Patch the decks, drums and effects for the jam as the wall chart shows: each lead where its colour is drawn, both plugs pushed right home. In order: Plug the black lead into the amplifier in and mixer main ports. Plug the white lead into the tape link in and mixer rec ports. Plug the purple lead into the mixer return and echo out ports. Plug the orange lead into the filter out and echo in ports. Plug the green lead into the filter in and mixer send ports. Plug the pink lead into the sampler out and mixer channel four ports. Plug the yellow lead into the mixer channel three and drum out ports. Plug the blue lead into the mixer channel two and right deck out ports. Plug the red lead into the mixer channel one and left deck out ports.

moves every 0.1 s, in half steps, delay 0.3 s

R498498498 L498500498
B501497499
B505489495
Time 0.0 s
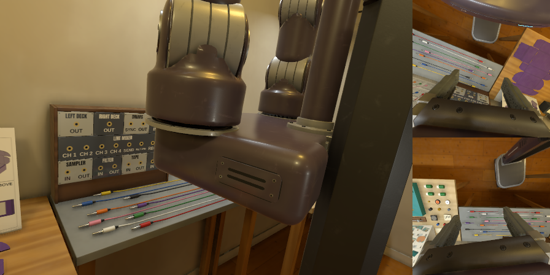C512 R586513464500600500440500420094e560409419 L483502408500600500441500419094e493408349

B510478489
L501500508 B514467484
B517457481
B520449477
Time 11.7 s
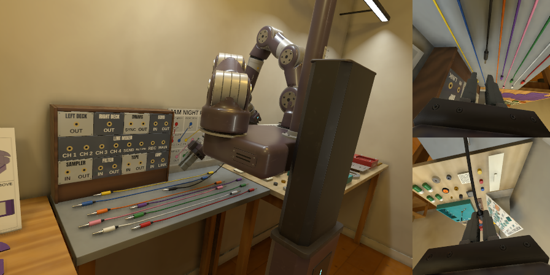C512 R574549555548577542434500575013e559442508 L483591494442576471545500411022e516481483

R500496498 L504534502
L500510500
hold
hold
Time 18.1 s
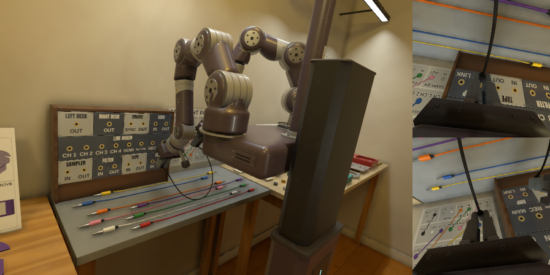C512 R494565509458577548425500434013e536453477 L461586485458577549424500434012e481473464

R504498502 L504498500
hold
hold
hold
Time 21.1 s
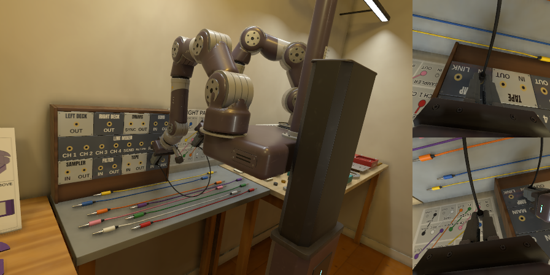C512 R495565510458577548425500434013e536453478 L453586493458578547426500433014e479472464

L511472483
R500498496 L515448465
R483498483 L505440438
R465496465 L491446415
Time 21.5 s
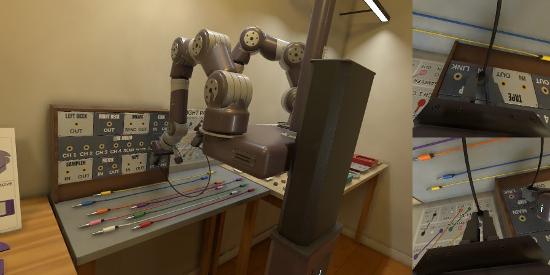C512 R494565510458577548425500434013e536453478 L453586493458577547426500433022e479472464

R446496449 L480454402
R435496440 L475460396500502500500
R433496438 L473462395
R436496444 L475462396500500502500
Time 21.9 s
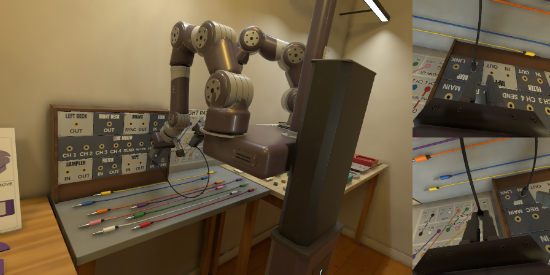C512 R491565506458577548425500434013e534453475 L454575481457577548426500433022e477460454

R445496463 L477462396
R457496482 L476462398
R478496496 L475462398
L476462402
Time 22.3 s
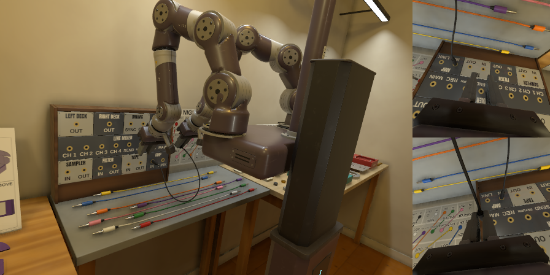C512 R476564494458577549424501434013e527456466 L447566458458577549425501434022e468452433

L481468416498500500500
R504498500 L485476435
L493488463
L499496488498500502500
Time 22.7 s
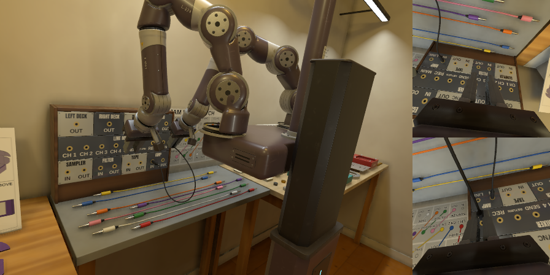C512 R469564492458577548425500434013e525457465 L442558437458576549425501434022e468444408

L500498498
hold
hold
hold
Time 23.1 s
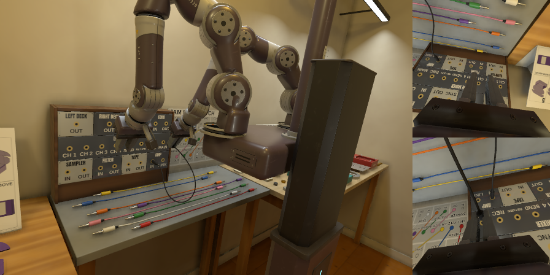C512 R470564492458577548425500434013e525457465 L440555428458576549425500434022e470441401

hold
R504498500
hold
hold
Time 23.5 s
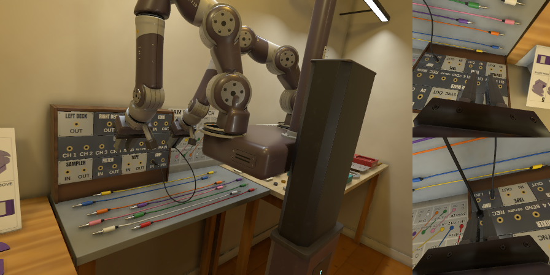C512 R470564492458577548425500434013e525457465 L439555428458577548425500434022e470441401

hold
R499500510
R496502518
R492502519
R488500519
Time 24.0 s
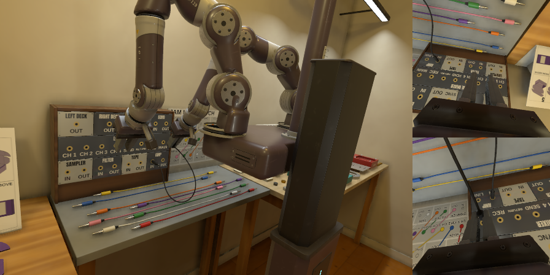C512 R470564492458577548425500434013e525457465 L439555428458577548425500434022e470441401

R487498517
R489496513
hold
R500498504
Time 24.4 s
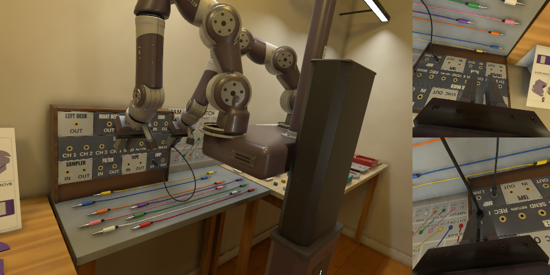C512 R467565497458577548425500434013e524458468 L439555428458577548425500434022e470441401

hold
hold
R495498508
R489498515
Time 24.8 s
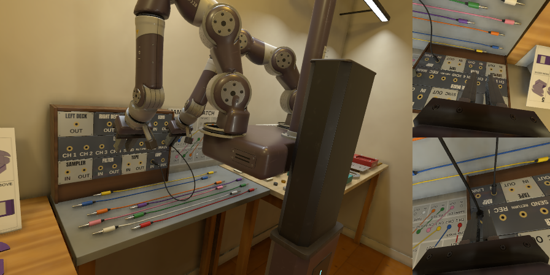C512 R466565498458577548425500434013e523458469 L439555428458577548425500434022e470441401

R484498519
R482498521
R480498524
R478498526
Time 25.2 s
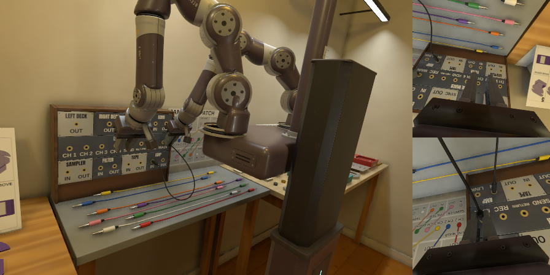C512 R464565500458577548425500434013e523459470 L439555428458576548425500434022e470441401

R482498521502502502500
hold
hold
hold
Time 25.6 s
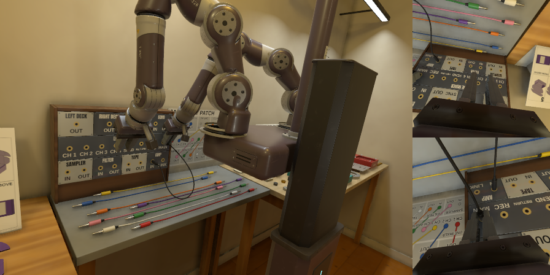C512 R462565502459578547425501434013e522460472 L440555427457576549425500434022e470441401

R493496509
R498496504504500504514
R500496502504500502510
R500496502502500502500
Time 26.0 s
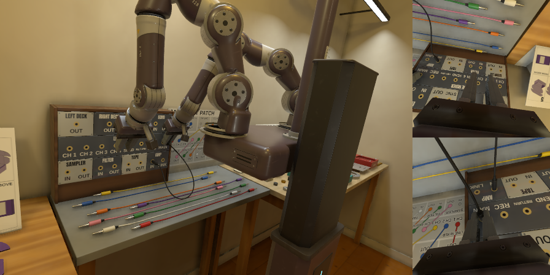C512 R462565502459578548425501434013e521460472 L440555427457576549425500434022e470441401

L504498500
R506494497502500502496
R523474492
R541456491500502500500
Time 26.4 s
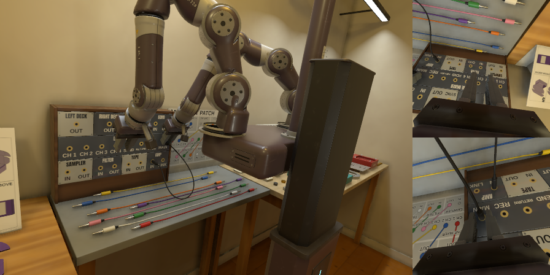C512 R462565503459577548424500434023e522459472 L439555428458577548425500434022e470441401

R558458499500514500500
R569470512500526500500
R571482520500534500500
R570492522500538498500 L502498502
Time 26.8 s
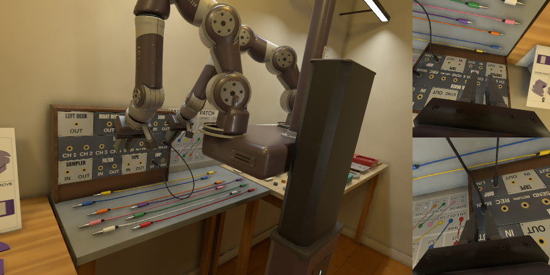C512 R467558501459577549423500436019e526455471 L439555428458577548425500434022e470441401

R570500522500538498500 L505498514500496500500
R571506520500538500500e500498498 L508498527500492500500e516500529
R571510516500540500500e496500498 L509498539500488500500e525500542
R571516512500540498500 L512496547500486500500
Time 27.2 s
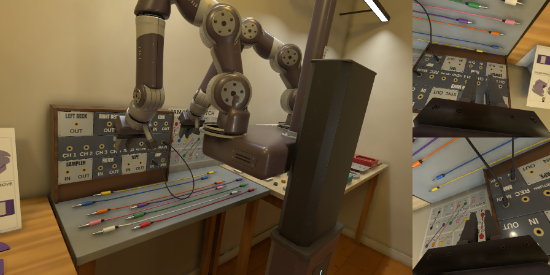C512 R482555505472577558410500456019e530449470 L439555429457577548425500434022e470441401

R570522508500540498500 L514496553502484500500
R566528502500540500500 L513498555502484500500
R563532495500538500500 L513498555502484500500
R563534493500538500500 L513498555500482500500
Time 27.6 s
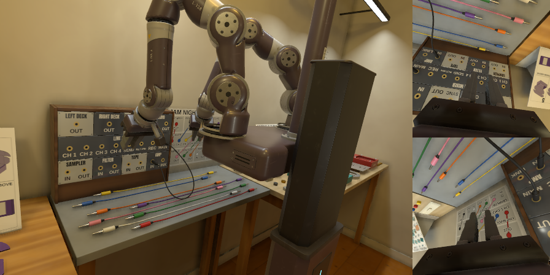C512 R497558507490577563401500484019e530449469 L441555437453577544432500427022e474441410

R561536491500538498500 L515496557500482500500
R559538491500538498500 L515496557502484500500
R557538489500538500500 L513498555502484500500
R559538489500538500500 L514498553500484500500
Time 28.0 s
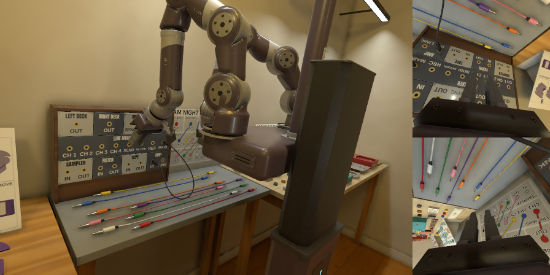C512 R510565506508577564401500513019e527454468 L444555449448577537442500419022e479441424

R559536489500538500500 L512498549500486500500
R557536487498538500500 L512498543502486500500
R557538487498538500500 L509496533502490500500
R557540487500538500500 L508498525500494500500
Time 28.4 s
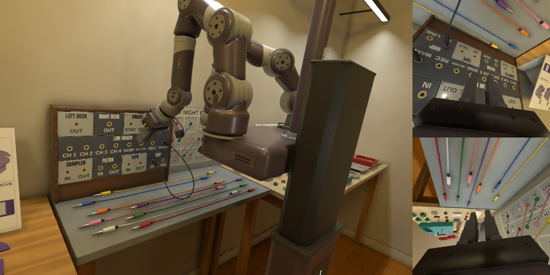C512 R523574503526576559409500540019e522461468 L446555461443577530453500412022e486442436

R553540486500538500500 L505498514500496500500
R551544486500536502500
R551560488500524502500
R547574490498512500500
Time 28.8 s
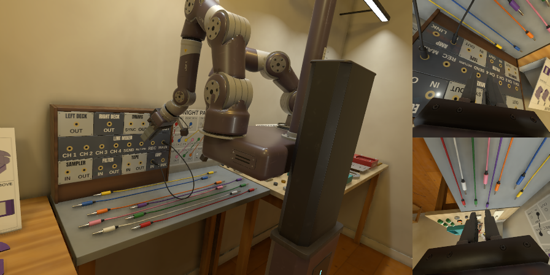C512 R535583500542576549424500565019e518468470 L448555468441577526459500409022e490442442

R533570493
R516558495
R508534497500500502500
hold
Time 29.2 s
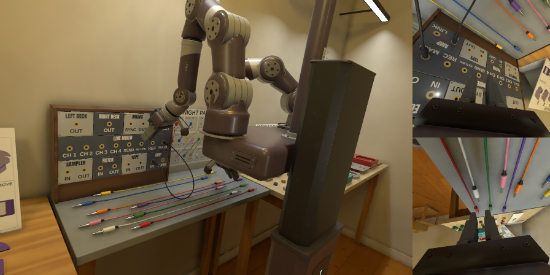C512 R545597498550576542435501576019e515481473 L448555468441577526459500409022e490442443

hold
hold
R500512500
R500524500
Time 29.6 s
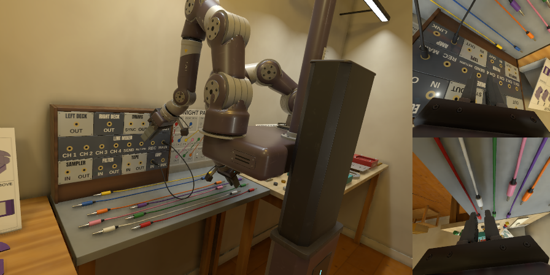C512 R546603498549576542436500576019e513489473 L447555468441577526459500409022e490442443

R502526500
R502524498
R500522498
R500516500
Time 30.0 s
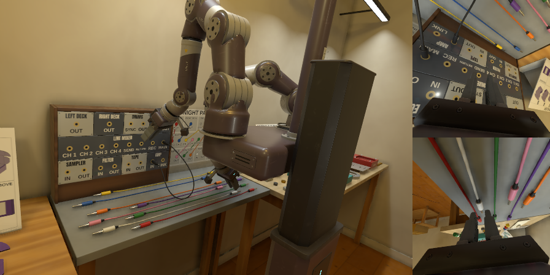C512 R546607498549576542435500576019e513492473 L448555468441577526459500409022e490442443

R498508502e514508505 Le500500502
R500504504
R500502502
R500504500
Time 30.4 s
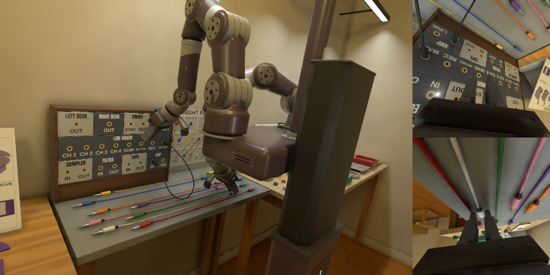C512 R545611498549576542435500576019e512497473 L448555468441577526459500409022e490442443

R500504500
hold
hold
R504498498500500500482
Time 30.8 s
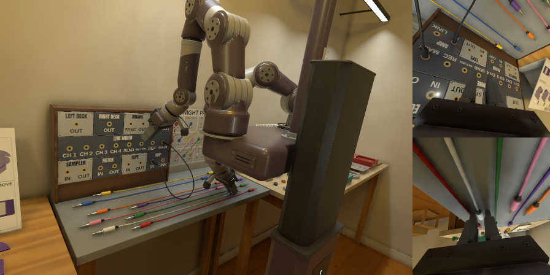C512 R545612498549577541435500576019e514498473 L448555468441577526459500409022e490442443

hold
R502500500
hold
hold
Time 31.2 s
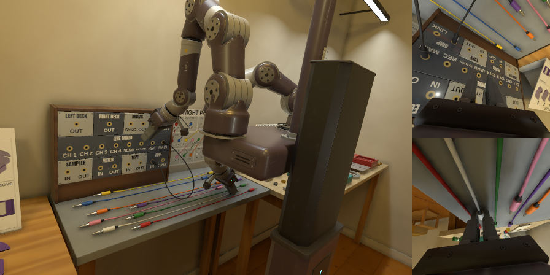C512 R545612498549576541435500576013e514498473 L448555468441577526459500409022e490442443

hold
R511470507
R523442518
R538428531
R552422545
R558422551
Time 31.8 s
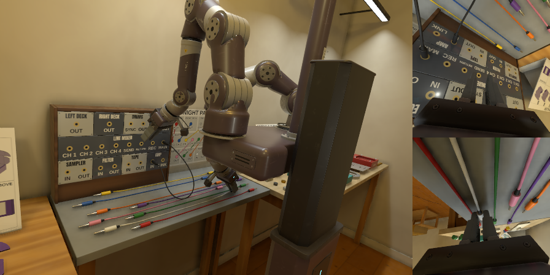C512 R546608499549577541435500576013e514496474 L447555468441577526459500409022e490442443

R560422551 L508498503500498500500
R560422551 L527498512500488500500
R562422551 L552498522500478500500
R562424553 L572498532500472500500
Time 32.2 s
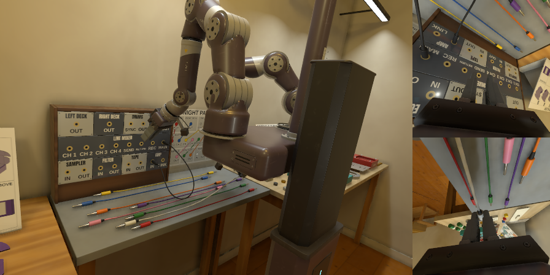C512 R557592509549577541435500576013e522480484 L448555469441577526459500409022e490442443

R562424553 L581498537500468500500
R560424551 L585500537500464498500
R558422551 L585500537500464498500
R558422551 L583500539500464498500
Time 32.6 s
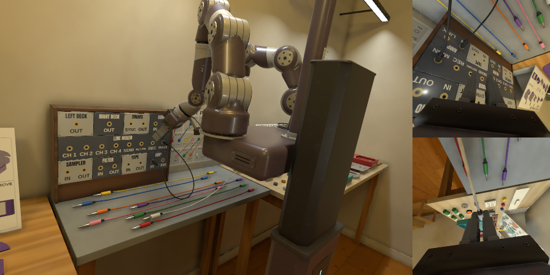C512 R569575520548577541435500576013e536463496 L459555474437576515476500403022e499442450

R558422549 L583500537502464498500
R558422549 L583504535502466498500
R554424549 L584510531500466498500
R545436540 L583524519500464498500
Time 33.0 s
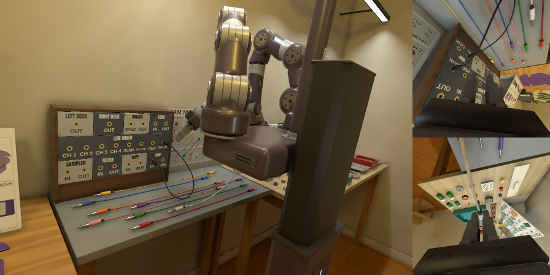C512 R582559531548578541435500576013e555447501 L478555482435576498503500400022e514444459

R534452529 L576540506500464498500
R519472516 L561556487500464498500
L549568472500464498500
L537576463500464498500
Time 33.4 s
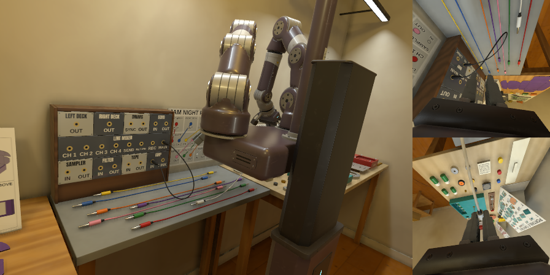C512 R593545541548577541435500576013e572434497 L496559487438576481530500405022e525451466

L530580458500464498500
L526582456500470498500
L523584460502476498500
L519588465502486500500
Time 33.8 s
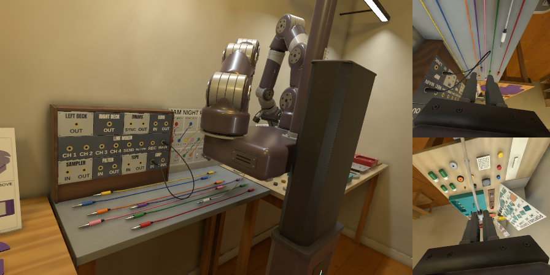C512 R595542542549577541435500576013e574432496 L507574481446576465554500416022e532464474

L514590473
L509578483
L505560490
L500532496
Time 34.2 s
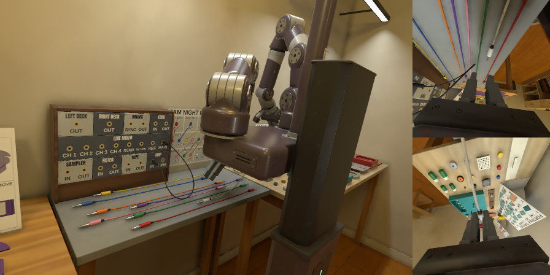C512 R595542542549577541436500576013e574432496 L512593474451576457566501425022e535479479

L498510498
L498500498500500498500
hold
hold
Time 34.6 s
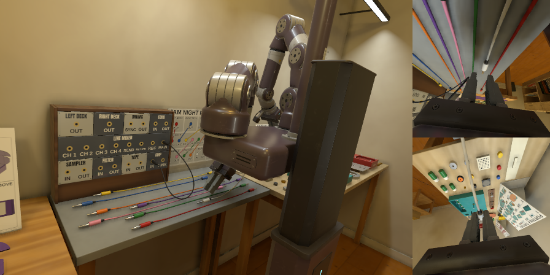C512 R595542542549577541436500576013e574432496 L513603472451576458566500425022e537491481

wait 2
R498496496
R496496496 L498498498
R496498496
hold
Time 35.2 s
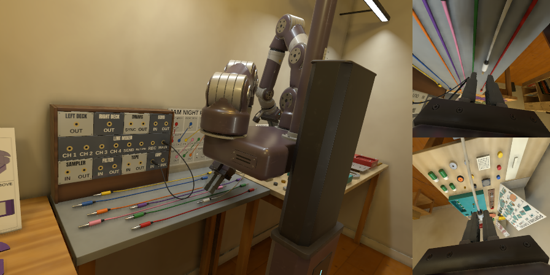C512 R595542542549577541436500576013e574433496 L513603472451576457566500425022e537491481

hold
L499512490502498500496
L498524482502496500500
L497530484
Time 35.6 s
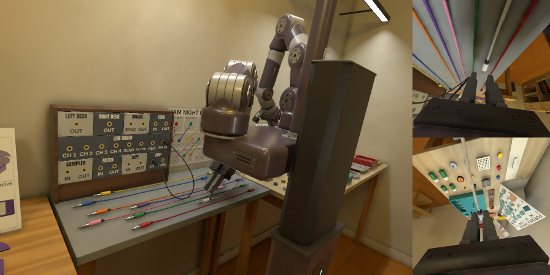C512 R594542542549577541435500576013e574432496 L513603472451576457566500425022e537491481

L499530490
L500526496
L500520498
L500512498
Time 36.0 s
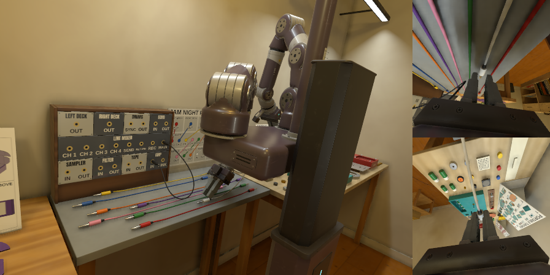C512 R594542542549577541435500576013e574432496 L512609469452576457567500426018e537495482

hold
hold
L500498498500500500482
hold
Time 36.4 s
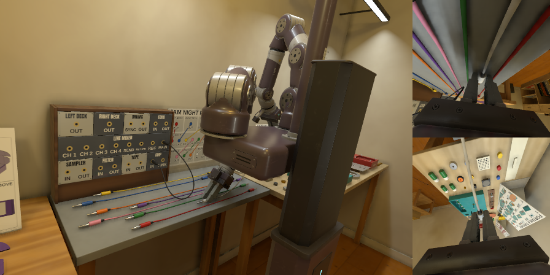C512 R594542542549577541436500576013e574432496 L512612469452576457567500426018e537499482

hold
hold
hold
hold
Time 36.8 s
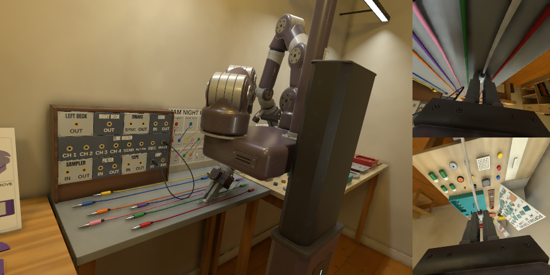C512 R594542542549577541436500576013e574432496 L512612469452576457567500426013e537499482

L504468500
L505436506500504500500
L499418516500516500500
L486414527498530500500
L473418538498536502500
L462422547500538502500
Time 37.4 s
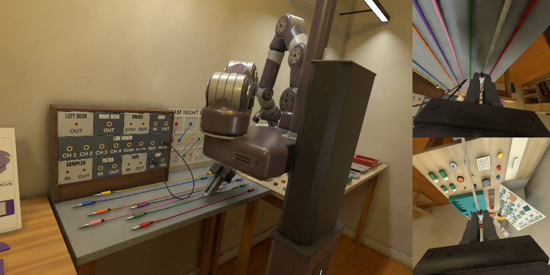C512 R594542542549577541436500576013e574432496 L513604471451577459565500424013e538493481

L458424551500540502500
L458426551500540502500
L460426551500538502500
R494498498 L460424549502538502500
